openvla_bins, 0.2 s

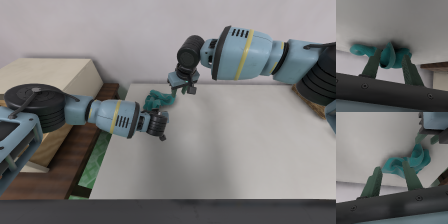R 48 -87 540, -10 44 89, -91 32 -26, 41. L -64 15 631, -11 -14 98, -99 11 -10, 41. Base. Head 0 50. Camera 543, 0 -64 -77

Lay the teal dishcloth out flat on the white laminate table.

128 128 128 128 128 128 95 127 127 137 127 128 128 95 128 128 128 128 128
